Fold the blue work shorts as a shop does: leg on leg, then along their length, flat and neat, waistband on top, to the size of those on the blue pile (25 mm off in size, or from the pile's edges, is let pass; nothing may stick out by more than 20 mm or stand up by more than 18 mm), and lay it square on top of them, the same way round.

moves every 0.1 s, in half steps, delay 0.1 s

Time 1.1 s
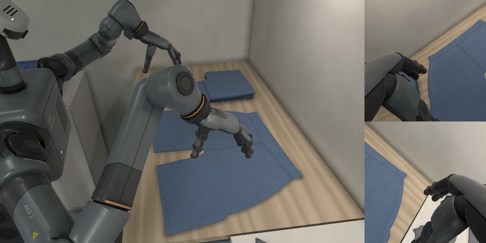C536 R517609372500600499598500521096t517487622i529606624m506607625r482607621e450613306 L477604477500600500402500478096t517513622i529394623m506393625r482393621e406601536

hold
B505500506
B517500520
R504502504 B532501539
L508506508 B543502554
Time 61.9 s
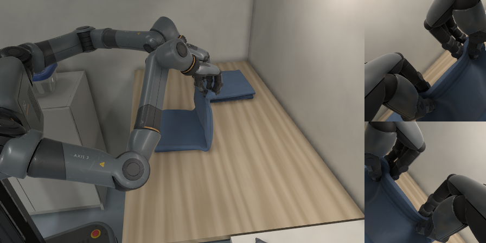C536 R518617456515598509586482547003t516531624i524550625m506551626r487548622e460624371 L512618482517599497403517515003t516468624i524448625m506450626r487452621e398590523

R464512493502498496500 L466510493500500494500
R458518494502500496500 L460518493500500494500
R456524492502500496500 L456524492498500494500
R456530492504500496500 L458530492498500494500
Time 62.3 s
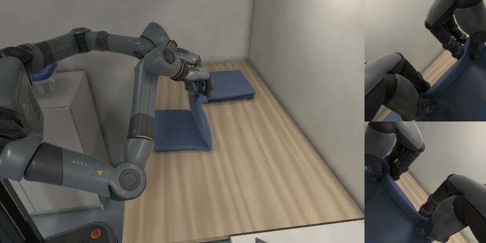C536 R510620454519598510585478547003t516531624i524550625m506551626r487548622e458630368 L504621480521598497403522514003t516468624i524448625m506450626r487452621e392592527

R458536492504500496500 L460534491500502494500
R460538491502498496500 L460536491500502494500
R460536491502498496500 L460538493498500494500
R458538494504500494500 L460538493498500494500
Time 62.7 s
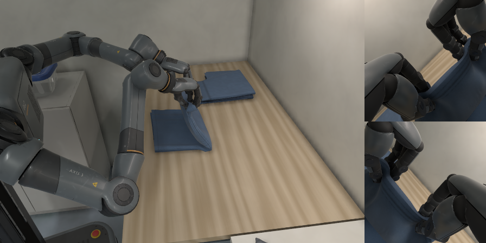C536 R501628453523597513584474547003t515531624i524550625m506551626r487548622e452637362 L495629478526596496405526515003t516468624i524448625m506450626r487452621e383597531

R460536493504500494500 L460538493500500494500
R460536491502500494500 L460538493500500494500
R460538491504500496500 L460538493498500494500e460518507
R462538491504500496500 L460540493498500494500e460520505
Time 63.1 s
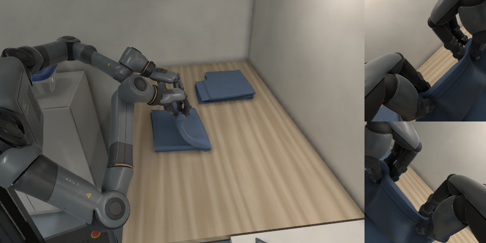C536 R492636451527595515583469547003t515531624i524550625m506551626r487548622e446644357 L486637477531595496406531514003t516468624i524448625m506450626r487452621e374602533

R462538491502500494500 L460540493500500494500e462522503
R462538493502500496500 L462540493500500496500
R462540493502500496500e475514473 L462540493498500496500
R462540491502500496500 L462540493
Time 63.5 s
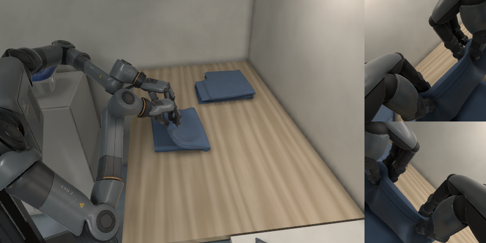C536 R483645450531594517582465546003t515531624i524550625m506551626r487548622e440649351 L478646475535594495407535514003t516468624i524448625m506450626r487452621e366607534

R462540491502500498500 L462540493500502496500
R462538493502500498500 L462540493500502496500
R462538493502498496500 L462540495500500496500
R462540491502500496500 L464540493500500496500
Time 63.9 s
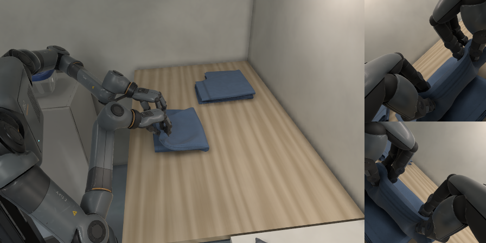C536 R475654448533592518581462545003t515531624i524550625m506551626r487548622e433652346 L469655474538592494409538514003t516468624i524448625m506450626r487452621e357613533

R462538491502500496500 L464538491500500496500
R466534493502500498500 L466534493500500496500
R472528495502500498500 L472528495498500496500
R478522495502500498500 L478522497
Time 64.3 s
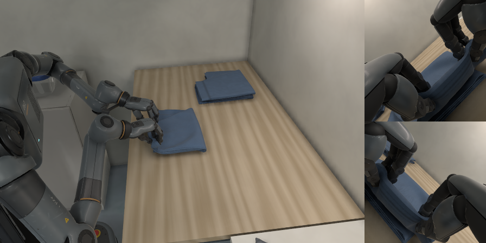C536 R467662447536591520580459545002t515531624i524550625m506551626r487548622e427655341 L462663473541591494410541514003t516468624i524448625m506450626r487452621e348619531

R486514497 L484516499500500498500
R492508498 L492508498
hold
hold
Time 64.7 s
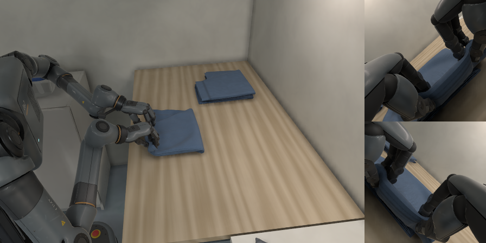C536 R464665446537591520579458544002t515531624i524550625m506551626r487548622e424656339 L459666472542591494410542514003t516468624i524448625m506450626r487452621e344621530

hold
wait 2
R500498502
hold
hold
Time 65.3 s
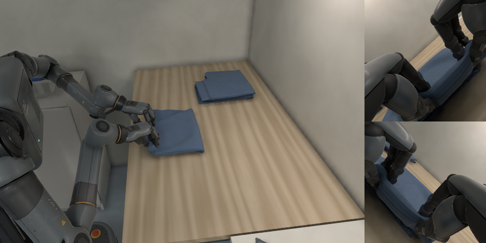C536 R465665446537591520579458544002t515531624i524550625m506551626r487548622e424656339 L459666472542591494410542514003t516468624i524448625m506450626r487452621e344621530

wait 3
R496500498500500502500 L496502500500500502500
R494502498498500504500e506498500 L492504500500500506500
R492504498496498504500 L490504498500500506500
R494504498496498506500 L490502498500500506500
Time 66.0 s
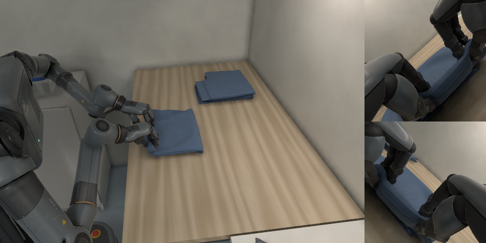C536 R464665446535592520580460545002t515531624i524550625m506551626r487548622e424656339 L458666472539592494409540514003t516468624i524448625m506450626r487452621e344620530

R496502498498500504500 L494502498
hold
hold
hold
R500500500498500502500t504527490i499487494m500493495r500503500 L500500500500500502500t503475491i499514494m500507495r500497501
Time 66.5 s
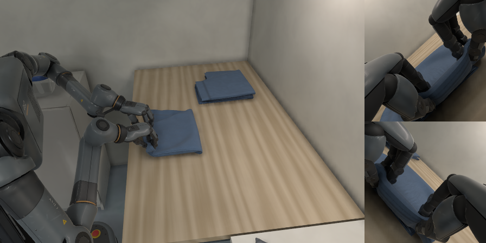C536 R463665446533593518581462545002t515531624i524550625m506551626r487548622e424656340 L457667472537593494408538514003t516468624i524448625m506450626r487452621e344619531

R502498500498500504500t502507497i501507501m500512500r498518502 L500498502502500506500t502495498i501491502m500489500r499485502
R502498500496500506500t502483500i503531502m500526500r497536502 L502498502502500508500t501518501i503472501m500467501r497470501
R502498498494500508500t501472500i503534500m500533499r497535499 L502498500500502510500t501528500i503468499m500467500r497469500
R502498500494500510500t501470500r498521497 L502498500500502512500t500529500i502475498m500479498r498480499
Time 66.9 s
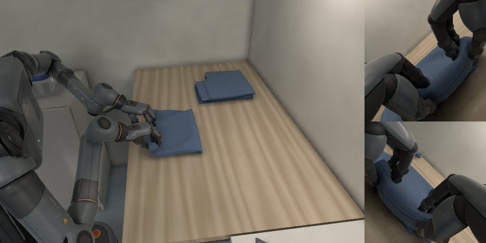C536 R463665446529594516582467546028t517525624i525569627m506569626r485575624e425656341 L457667472533594495407533514030t517476624i525430627m506428627r485430623e346617532

R502496500494500512500t500485499i501514497m500514498 L504496500502500512500t500514499i501486498m500489497r499490499
R504496500492498512500t500496500i501506499r500503499 L504496500503500514500i501495499r499493499e528476509
R504498500492498512500t500501500m500502500 L502496500503500514500
R502498500492500512500 L502498502503500514500t500499500m500499500r500497499
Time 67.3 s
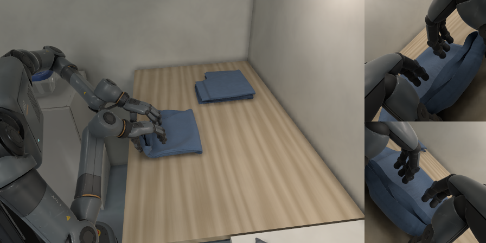C536 R463665446520597512584477548069t517504624i527589625m506589624r484589621e427656344 L457666472524597496404524515068t517496623i527411625m506411624r484413622e352613533

R502496500492500512500 L502498502503502516500
R502496500492500512500i500499500 L504496502503500516500
R502498500492500512500 L504496500503500514500
R504498500492500512500 L502498500503500514500
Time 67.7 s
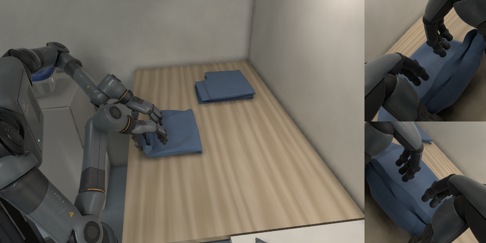C536 R463664446511599506586488549068t517505624i527589625m506589625r484589621e428656348 L457666473512599498402512516067t517495623i527411625m506411624r484411621e357609534

R504498500492500512500 L502498500503500514500
R502498500492498512500 L504496500503500514500
R502498500494498512500 L504496502503502514500
R502498500494500510500 L502498500500502512500
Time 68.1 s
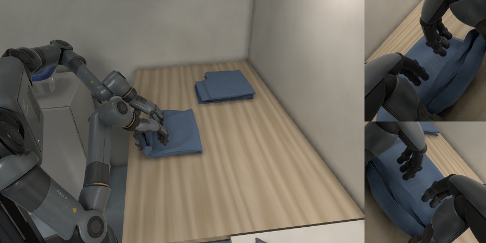C536 R464664445501600501586499550067t517505624i527588625m506589625r484589621e430656352 L458665473501600500401501516067t517495623i527411625m506411624r484411621e362607535

R502498500494500508500 L502498500500500510500
R500498500496500506500 L502498500502500508500
R502498500498500506500 L502498500502500506500
R502500500
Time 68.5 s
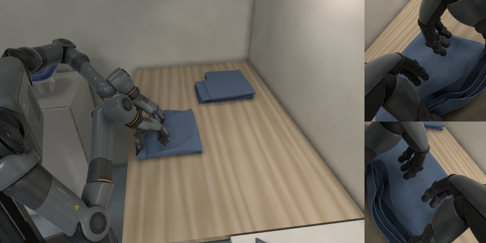C536 R464664445495600497586506550067t517505624i527588625m506589625r484589621e431655355 L458665473494600501402494517067t517495623i527411625m506411624r484411621e366605534

hold
hold
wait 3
L500500498
hold
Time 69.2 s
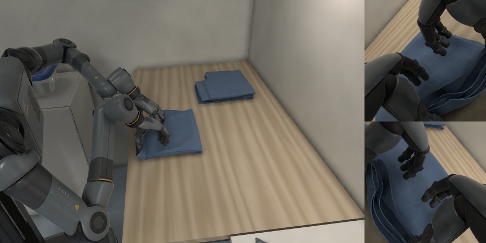C536 R464664445494600497586507550067t517505624i527588625m506589625r484589621e431655355 L458665473493600501402493517067t517495623i527411625m506411624r484411621e367605534

hold
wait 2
R500500498496500504500 L500500500500498504500
R498502498494502508500 L498502500500498510500
R494504498492504512500 L496506500503496516500
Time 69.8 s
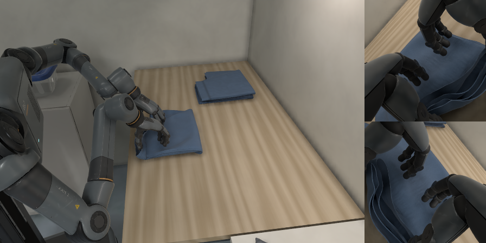C536 R464664445492600495586509550067t517505624i527588625m506589625r484589621e431655356 L458665473491600501402491516067t517495623i527411625m506411624r484411621e368605534

R490506496491504514500 L492506498503496518500e524490497
R484506495492504512500 L486504497503496514500
R478504493e496502500 L480504495500498508500
R474502495498500502500e496502494 L474504495
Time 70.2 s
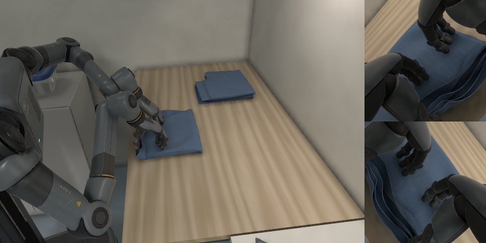C536 R461665444483598490586520546067t517505624i527588625m506589625r484589621e431655359 L455666472480598503403480513067t517495623i527411625m506411624r484411621e372604534

R474502495500500502500 L474502495
R474502495 L474504495
R474504495 L474504497
R476504495 L474504495
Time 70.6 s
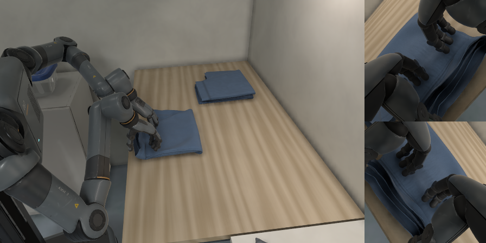C536 R455666443482598490586521547067t517505624i527588625m506589625r484589621e429656358 L449667471480598502403480513067t517495623i527411625m506411624r484411621e368604534

R474504495 L474504495
R474504495 L476504495
R474502495 L474504495
R474502495 L474504497
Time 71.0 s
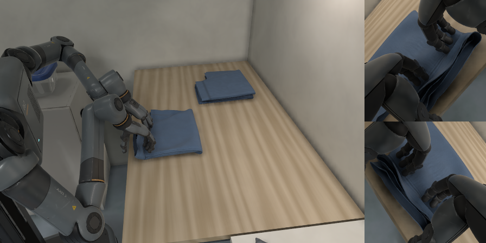C536 R449667442482598490586520546067t517505624i527589625m506589625r484589621e427658357 L443668470480598502403480513067t517495623i527411625m506411624r484411621e364603535

R476502497 L476504493
R478502497 L479504483502504500500e478568487
R482502497 L482502489502502500500e453636466
R486504497 L482502505502496502500m500501500e448634454
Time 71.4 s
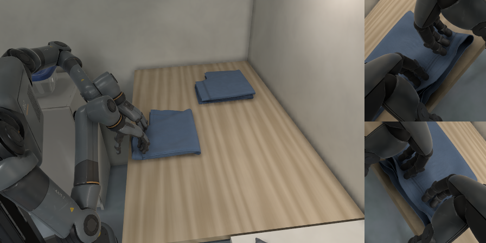C536 R444667441482598491586520547067t517505624i527589625m506589625r484589621e425659355 L439669468480598503403480516068t517495623i527411625m506411624r484411621e360608534

R488502498 L486502508e462594457
R494500500 L492504504e479552473
R498500500 Le494518490
hold
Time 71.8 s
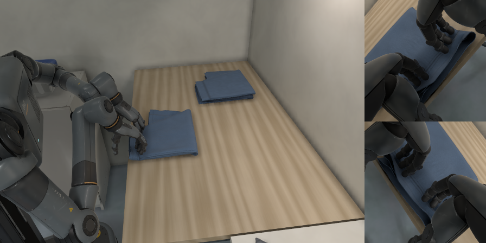C536 R442667441482598490586520547067t517505624i527589625m506589625r484589621e424659355 L436669469480598503403480513067t517495623i527411625m506411624r484411621e351629526

hold
hold
hold
Li500501500
hold
hold
Lm500501501
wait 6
Lm500500499
hold
hold
hold
hold
R502486498t500505500i500495500m500495500r500495500 L502488500t500496500i500505500m500505500r500504500e497544472
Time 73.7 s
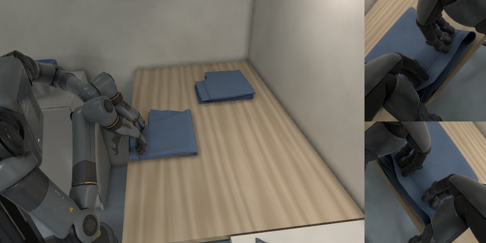C536 R442667441482598490586521547067t517505624i527589625m506589625r484589621e424659355 L436669469480598503403480513067t517495623i527411625m506411624r484411621e351630526

R504472498t500507500i500497500m500498500r501494500 L502472502t500492500i500504500m500502500r501506500e496582442
R508458500500502500500t500502500i500499500m500498500r500498500e523490519 L506458506500500500500t500497500i500502500m500502500r500502500e508584432
R514450501500504498500t500504500i500497500m500498500r500496500e582454501 L514450509500500498500t500495500i500503500m500502500r500504500e524564439
R532452507502508496500t500512499i499492499m500495499r500495500e604436494 L533450523500500496500t500501500i500501500r500499500e537530469
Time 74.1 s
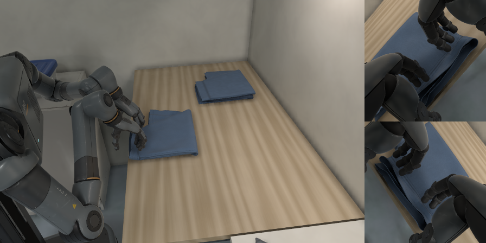C536 R443660441482598491587520546060t517509624i527586625m506586625r484585621e426658358 L437662470480598503403480513059t517490623i527415625m506414624r484416621e351643516

R550456510502512494500t500502500i500499500m500499500r500498500e580442503 L553454536500500494500r500499500
R559462516502514494500t500496500r500502500e551460514 L564460544500500492500r500499500
R561466518504512494500m500501500 L566464546500500492500
R563472516504512494500r500502500 L570470544500500492500
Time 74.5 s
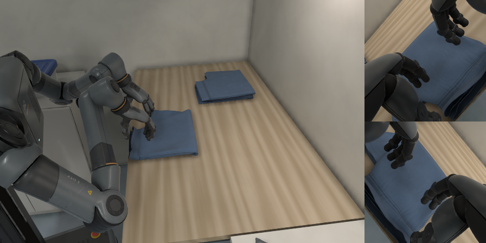C536 R454651444486599494591515538055t517512623i527583625m506584625r484583621e444646359 L449652478485599502402485513058t517490623i527416625m506416624r484416621e360645513

R565480516502512494500 L574476541500500492500
R571488515502510494500 L575486539
R575494517502508496500 L577494537500498496500
R579502515502506498500 L579500535500496496500
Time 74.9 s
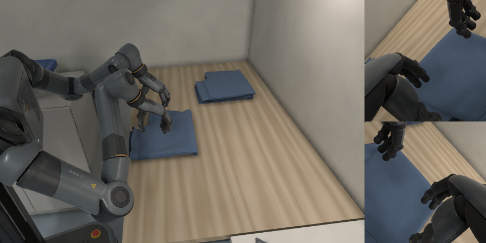C536 R470647447489599496595511531057t517510623i527584625m506584624r484584621e448642362 L466648487488599502402488513058t517490623i527416625m506416624r484416621e372641515

R578504511502506498500 L579504531500494498500
R572506507500504498500e518480501 L571506525
R560510506500504498500e516482499 L559508520500496498500
R546508502 L543510514
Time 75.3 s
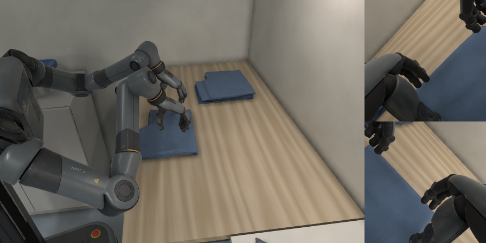C536 R486648450490599497596511527057t517510623i527584625m506584624r484584621e452638364 L483649494489599501401489510058t517490623i527416625m506416624r484416621e383636513

R532508501 L528508509502498498500
R516504501 L514504503
hold
hold
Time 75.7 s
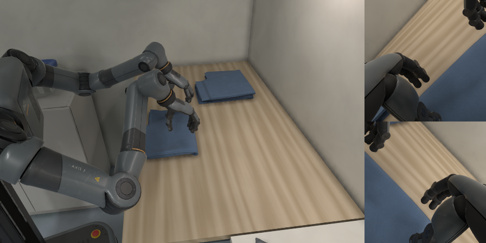C536 R492649450490599497596510526057t517510623i527584625m506584624r484584621e454636364 L488651495489599501401489509058t517490623i527416625m506416624r484416621e388635512

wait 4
R498500500
hold
hold
R500500500
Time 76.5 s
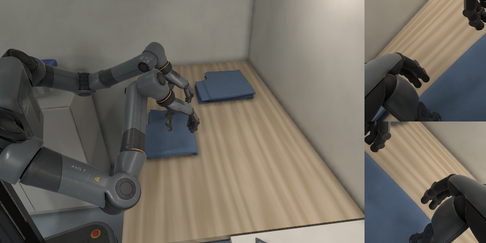C536 R492650450490599497596510526057t517510623i527584625m506584624r484584621e453636364 L488651495490599501401490509058t517490623i527416625m506416624r484416621e388635512

hold
R502502500 L502502500
R506508500 L508506500
R514514501 L514514501
R520520501 L518520501
R522528503 L522528501
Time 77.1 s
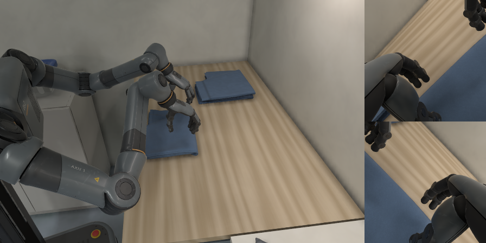C536 R493651450490599497596510526057t517510623i527584625m506584624r484584621e453636364 L490652496490599501401490509058t517490623i527416625m506416624r484416621e389635512

R524534503 L524534501
R520540501 L522538501
R514544499 L516542501
R510542500 L510542502
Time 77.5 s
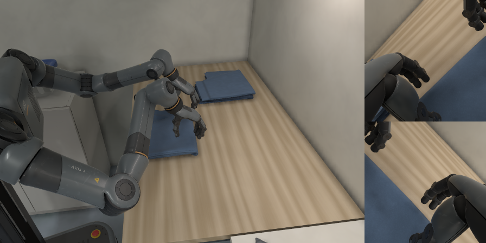C536 R498659451490599497596510526057t517510623i527584625m506584624r484584621e453637363 L495659496490599501401489509058t517490623i527416625m506416624r484416621e391635509

R506536502 L504538502
R504528502 L502530500
R500522500 L502522498
R500514500 L500514500
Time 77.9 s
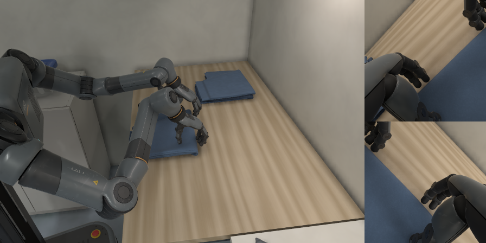C536 R500667451490599497596510526057t517510623i527584625m506584624r484584621e451639363 L496668496490599501401490509058t517490623i527416625m506416624r484416621e391637507

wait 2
L500498500
hold
R500500498
hold
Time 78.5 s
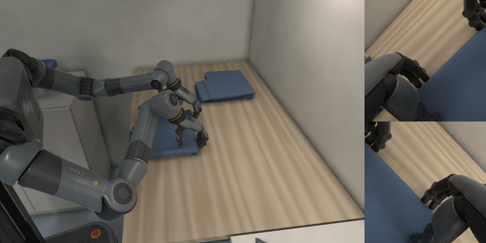C536 R500669451490599497596510526058t517510623i527584625m506584624r484584621e451639363 L496670496490599501401490509058t517490623i527416625m506416624r484416621e390638507

R500502500 L500502500
R498504500 L500504500
R498506500 L498506500
R500506500 L498506500
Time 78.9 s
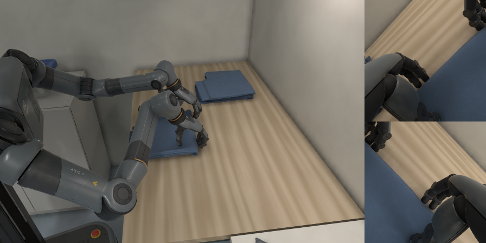C536 R500669451490599497596510526058t517510623i527584625m506584624r484584621e450640362 L496670496490599501401490509058t517490623i527416625m506416624r484416621e390638507

R500506500 L498506500
R498506500 L500508500
R498506500 L500508500
R500506500 L498506500
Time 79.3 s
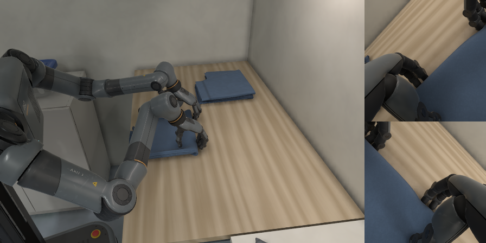C536 R500670451490599497596510526058t517510623i527584625m506584624r484584621e450640362 L496671496490599501401490509058t517490623i527416625m506416624r484416621e390638507

R500506500 L498506500
L498508500t499500500
R500504500
Rt500499500
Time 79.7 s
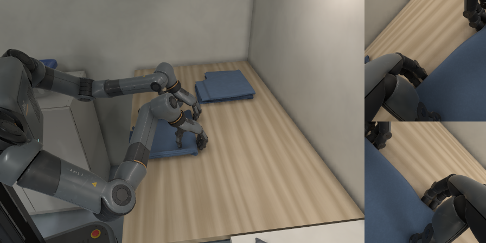C536 R500671451490600497596510526058t517510623i527584625m506584624r484584621e450640362 L496672496490600501401490509058t517490623i527416625m506416624r484416621e390639507

hold
Lt500501500
hold
Rt500502500i500498500m500498500r500498500 Lt500498500i500502500m500501500r500502500
R498504500t500505500i500495500m500495500r500495500 Lt500495500i499505500m500505500r500505500
R496506500t500505500 L496508500500500500500t500495500
R494506498500500498500t500505500i500495500m500495500r500495500 L494508500t500495500i499505500m500505500r500505500
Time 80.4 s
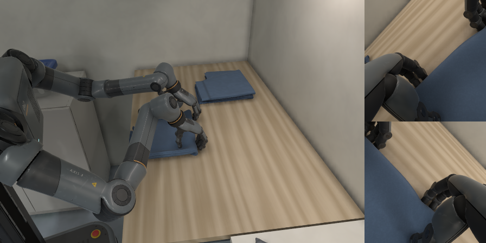C536 R500671451490600498596510526053t517511623i527582625m506581624r484581621e450640362 L496672496491600501401491509054t517489623i527418624m506419624r484419621e390639507

R494508498t500505500i500495500m500495500r500495500 L494508500500500500500t500495500i500505500m500505500r500505500
R496508500500502498500t500505500i500495500m500495500r500495500 L494508500500500498500t501495500i500505500m500505500r500505500
R496508500i500495500m500495500r500495500 L494508502i500505500m500504500r500505500
R494508498500500498500t501505500i500495500m500495500r500495500 L494508502t501496500i500505500m500504500r500505500
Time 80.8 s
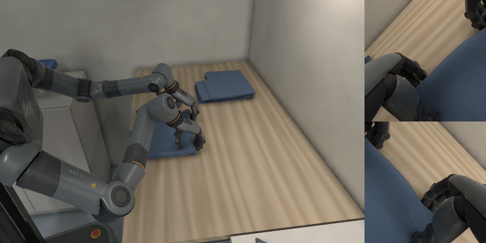C536 R499671451492600498596508525046t516514623i526577625m506575625r485575621e449641362 L495672496492600501401492509045t516485623i526423625m506425624r485425621e388640507

R494510498t501505500i499495500m500495500r500495500 L494510500t501496500i500505500m500504500r500505500
R496510498t501505500i499494500m500495500r500495500 L494510500t501496500i500505500m500504500r500505500
R496510500t501505500i499494500m500495500r500495500 L494510500t501496500i500505500m500505500r500505500
R496510500i499494500m500495500r500495500 L494510500t501496500i500505500r500505500
